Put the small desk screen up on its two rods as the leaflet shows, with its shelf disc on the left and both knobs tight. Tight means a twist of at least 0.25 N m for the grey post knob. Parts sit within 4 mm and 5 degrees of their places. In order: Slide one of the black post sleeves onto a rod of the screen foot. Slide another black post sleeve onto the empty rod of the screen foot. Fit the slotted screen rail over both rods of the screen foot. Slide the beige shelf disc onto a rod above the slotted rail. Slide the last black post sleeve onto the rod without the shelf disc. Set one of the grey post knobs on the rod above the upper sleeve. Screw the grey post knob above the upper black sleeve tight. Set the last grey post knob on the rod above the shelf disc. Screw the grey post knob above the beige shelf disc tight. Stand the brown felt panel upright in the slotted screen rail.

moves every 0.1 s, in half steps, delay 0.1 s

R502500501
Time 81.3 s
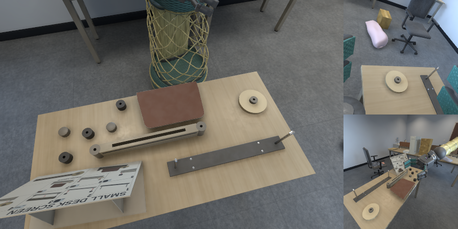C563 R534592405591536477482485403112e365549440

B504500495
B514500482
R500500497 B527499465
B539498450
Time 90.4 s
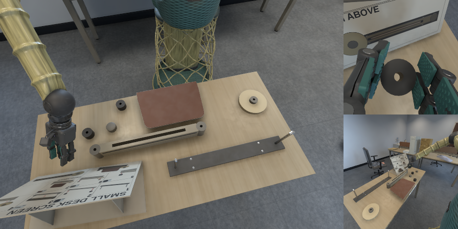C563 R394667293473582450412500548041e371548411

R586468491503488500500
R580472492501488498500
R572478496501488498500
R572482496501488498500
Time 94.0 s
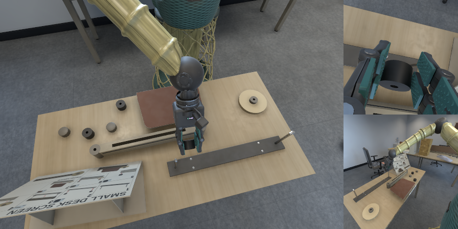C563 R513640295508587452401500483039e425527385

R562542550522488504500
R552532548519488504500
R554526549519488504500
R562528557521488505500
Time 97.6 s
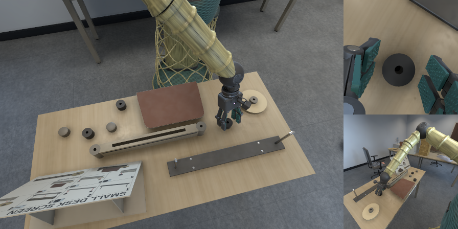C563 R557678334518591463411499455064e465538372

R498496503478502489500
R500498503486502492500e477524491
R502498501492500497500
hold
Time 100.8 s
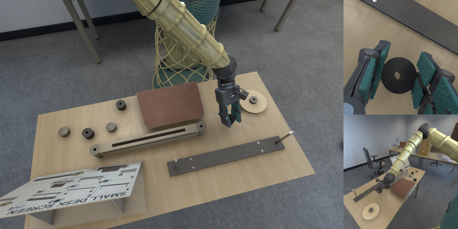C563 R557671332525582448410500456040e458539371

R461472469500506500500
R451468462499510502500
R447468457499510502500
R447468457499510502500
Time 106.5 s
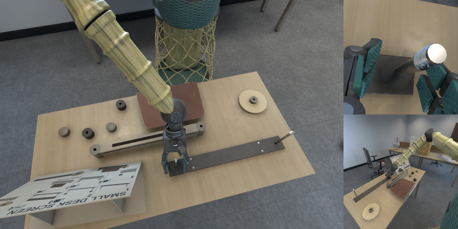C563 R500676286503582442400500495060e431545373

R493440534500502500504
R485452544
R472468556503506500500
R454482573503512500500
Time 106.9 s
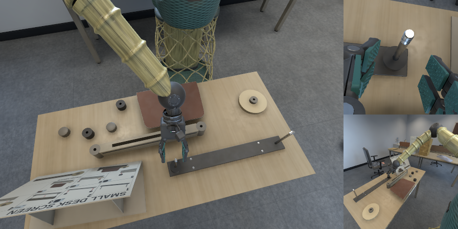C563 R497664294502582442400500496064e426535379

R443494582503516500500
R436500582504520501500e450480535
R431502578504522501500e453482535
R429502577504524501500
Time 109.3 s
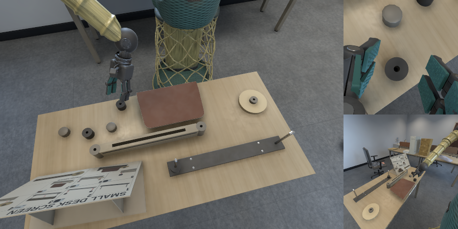C563 R437664359470584455417500555064e375531419

R492552494500498500500
R493556493
R493552493
R496544492
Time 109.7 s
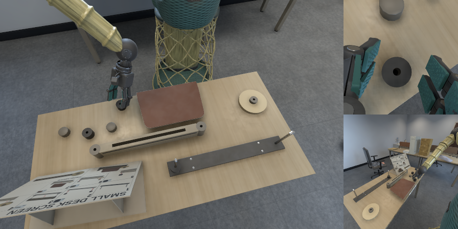C563 R435676358470584455416500555064e374538413

R498528496
R498512499500500500468
R500502500
hold
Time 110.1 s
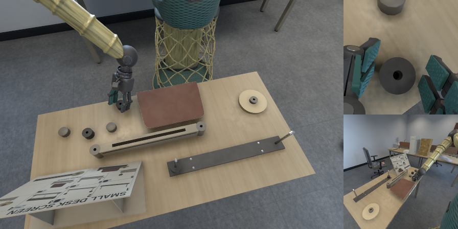C563 R434681357470584455417500555060e375543409

R503500500500502500500
hold
hold
R500496500
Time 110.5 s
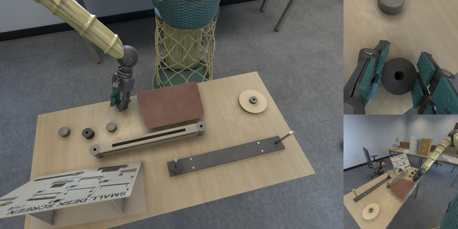C563 R434681357469584455417500556040e375543409

R500478500
R502460501
R502454501
R502458501e502466521
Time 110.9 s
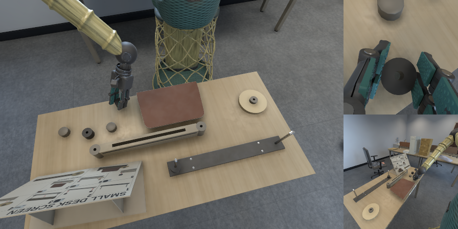C563 R434676357470584455417500556040e374541412

R500474500
hold
hold
hold
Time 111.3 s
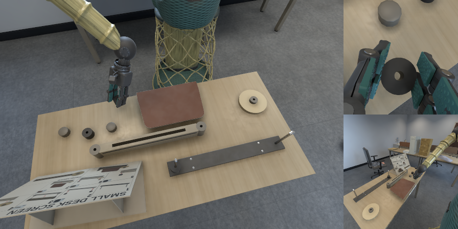C563 R434671357470584455417500556040e374536415

R521496495500498500500
R539490491500494500500
R551488485502492501500
R560484482500492500500
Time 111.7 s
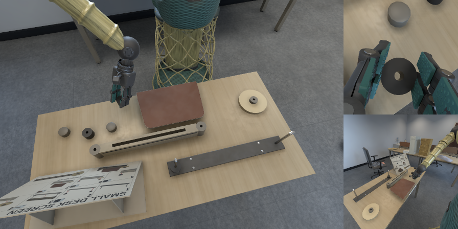C563 R440670355471584454415500553040e377535412

R571482480500490500500
R584482477500486500500
R593480474502484501500
R599478473502482501500
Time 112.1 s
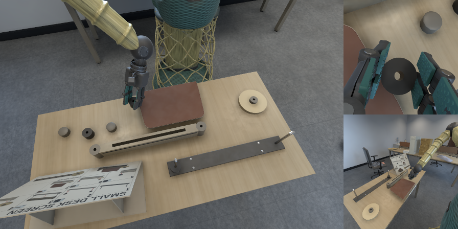C563 R456667351474584452411499546040e389531403

R596480473502482501500
R589482476502482501500
R578486478502484501500
R570488482500486500500e556486477
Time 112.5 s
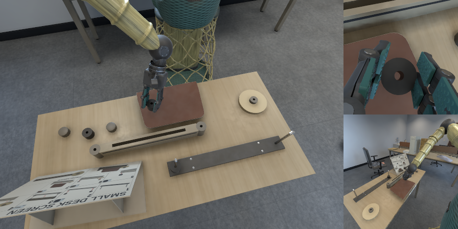C563 R477663345479584451406497534040e405527394

R579486480500484500500
R594484477502480501500
R602482472502476501500
R603482474502476501500
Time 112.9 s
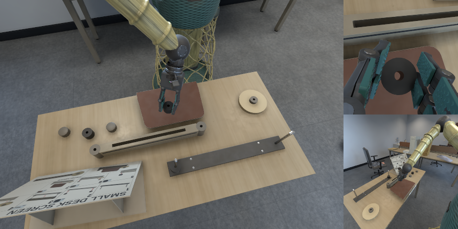C563 R495660340485585449402495521040e420524388

R600484474502476501500
R602484475500476500500
R603484474501476498500
R603482474501476498500
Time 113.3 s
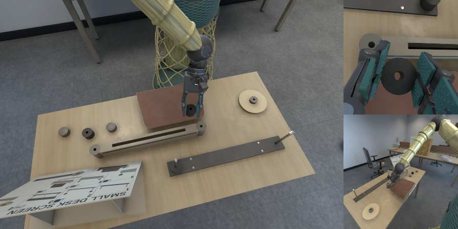C563 R518656335494585448400494503040e435522384

R603480474501476498500
R602480475500474497500
R602480475500474497500
R600478474500476497500
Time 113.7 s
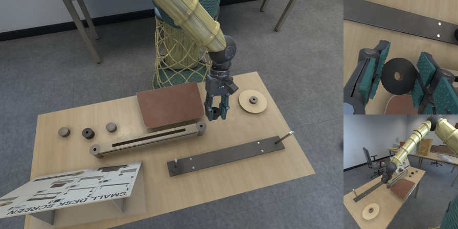C563 R541652329504586449401495484040e448523381

R589478476500480497500
R580480479498482496500
R569482481498484496500
R567482482500484497500
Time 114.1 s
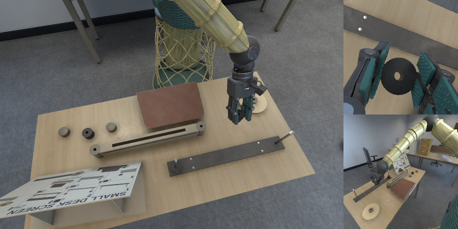C563 R560648324513585450405497470040e459525379

R578478478500484497500
R593472474498482496500
R599470473498480496500
R599472473498480496500
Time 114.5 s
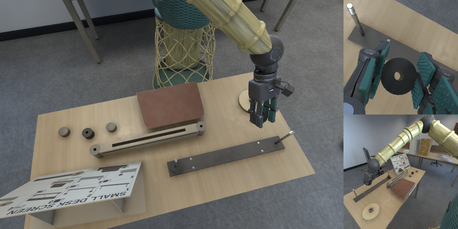C563 R578643319521585452409499458040e467528377

R593476474498484499500
R589482476498486499500
R577492479498488499500
R560502482500490497500
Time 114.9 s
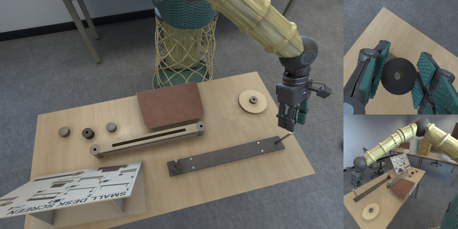C563 R599639314528585454415500447040e479534374

R545512486500492497500
R533518489498494499500
R518514496
hold
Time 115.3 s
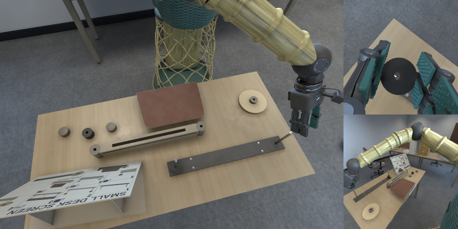C563 R608642311531584456418500442040e486541372

hold
hold
R498510496
R495520494
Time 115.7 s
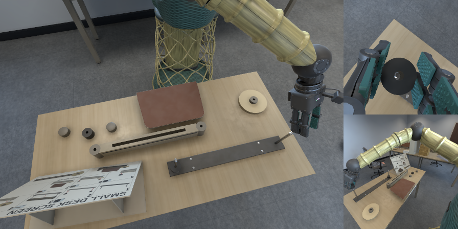C563 R608642311531584456418500443040e487541372

R495522494
R497518498
R500514500
R500512500
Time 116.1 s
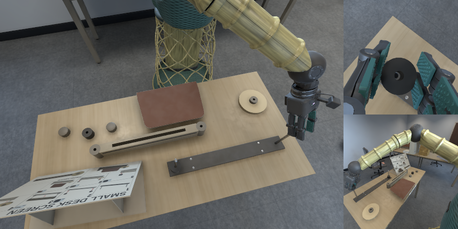C563 R607646310531584456418500443040e487544371

hold
R500502500
hold
hold
R499518502
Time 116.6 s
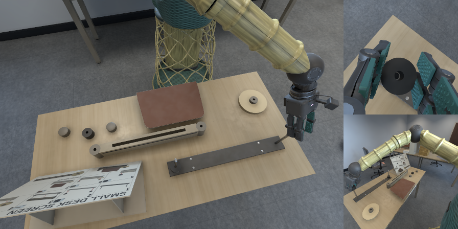C563 R607648310531584456418500443040e487545371

R499536502
R500556500e518522496
R500566500
R500572500
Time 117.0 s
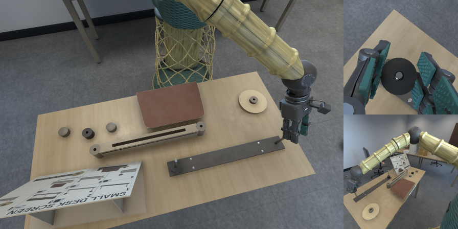C563 R607657310531584456418500443040e489548370

R498566499
R500568500
R500566500
R500552500
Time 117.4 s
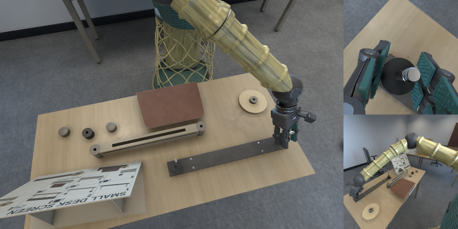C563 R608672310531584456418500443040e493556368

R499536502
R499520502
R500510500
R500504500
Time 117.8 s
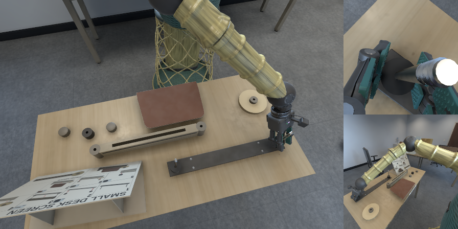C563 R607679310531584456418500443040e495562367

hold
hold
R500498500500500500520
hold
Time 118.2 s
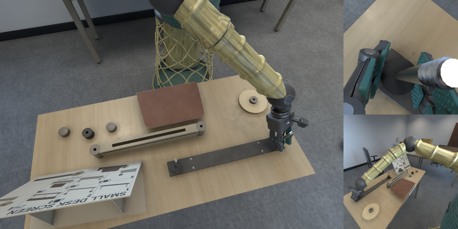C563 R607680310531584456418500443040e495562367

hold
R500500500
R499498502
R495480506
R492460514
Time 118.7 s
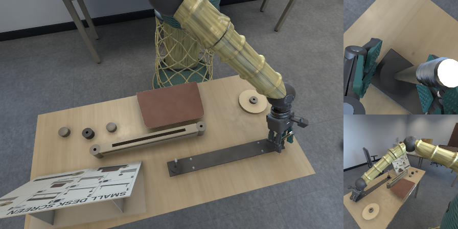C563 R607680310531584456418500443060e495562367

R488442521
R480434525502496501497
R466442527502492501500
R450458528503488502500
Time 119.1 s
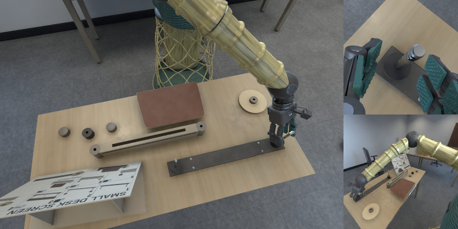C563 R604668314532584456419500442060e490552369

R425472525505484504500
R403480518505480504500
R390490509506478505500
R388492498508474506500
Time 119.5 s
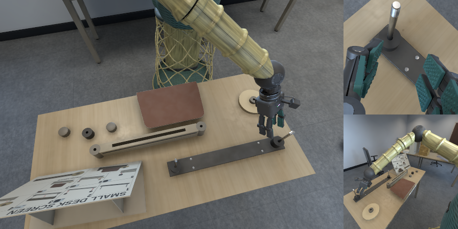C563 R589661319535585461426500433057e472544369

R390496492510472507500
R389496489510472507500
R389496486508472506500
R389496486508470506500
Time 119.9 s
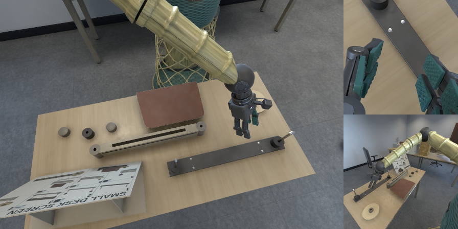C563 R565659318537589473441501420057e446545370

R389494486508470506500
R390494484506470505500
R390492484505468504500
R391490487506468502500
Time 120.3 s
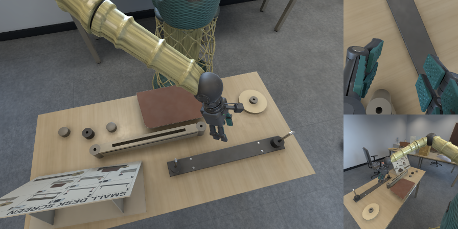C563 R541657314539591485460502408057e420555373

R391488487503470502500
R392488488502470501500
R400486492502472501500
R409488493499476502500
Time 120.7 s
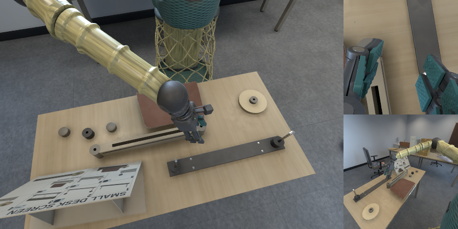C563 R517654311540591496482504402057e400564380

R420486494499480502500
R425486498499480502500
R414482499497478500500
R400480502497478500500
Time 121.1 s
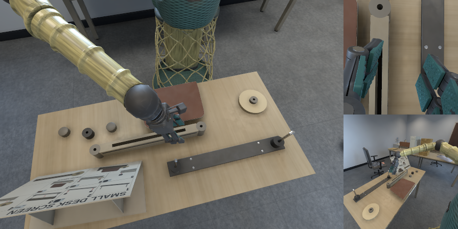C563 R499651310540592502499502400057e388568387

R394482502499478502500
R399488503499480502500
R417496502499484502500
R435504505499488502500
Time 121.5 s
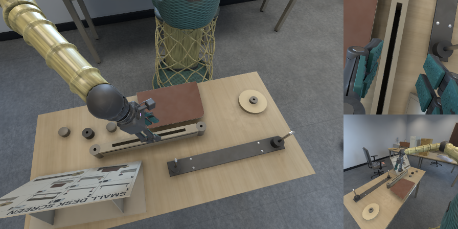C563 R476648310539592506515500401057e376570397

R455516504502492501500
R469524502502496501500
R484518501
hold
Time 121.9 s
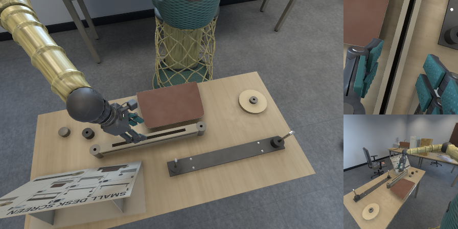C563 R465651311539592509522500402057e371573401

hold
hold
hold
hold
